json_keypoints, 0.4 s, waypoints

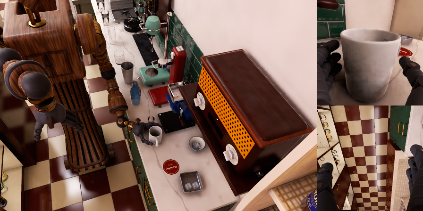R 665 38 562, 0 0 -100, 0 100 0, 126, tips 0 -75 145, 23 74 147, 0 74 147, -23 74 147. L 480 472 49, 71 71 4, 71 -71 0, 102, tips 0 61 145, 23 -58 146, 0 -59 147, -23 -59 147. Camera 1214 191 1297, -59 23 -77, 32 95 4
{"right": {"points": [665.2, 37.9, 682.5, 665.2, -35.1, 562.5, 665.0, 111.0, 562.5], "thumb": [0.0, -75.3, 145.1], "index": [23.0, 73.6, 146.7], "middle": [0.0, 73.6, 146.7], "ring": [-23.0, 73.6, 146.7]}, "left": {"points": [395.2, 387.4, 44.2, 522.9, 429.4, 48.7, 436.6, 515.3, 49.0], "thumb": [0.0, 60.9, 145.1], "index": [23.0, -58.3, 146.4], "middle": [0.0, -58.7, 146.8], "ring": [-23.0, -58.7, 146.8]}}

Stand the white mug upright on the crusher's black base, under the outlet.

{"right": {"points": [665.2, 37.7, 683.2, 665.2, -35.4, 563.2, 665.1, 110.7, 563.1]}, "left": {"points": [395.3, 387.8, 42.0, 521.7, 431.2, 46.3, 438.3, 514.3, 46.5], "thumb": [0.0, 56.3, 145.1], "index": [23.0, -53.8, 146.5], "middle": [0.0, -55.0, 146.5], "ring": [-23.0, -55.0, 146.5]}}
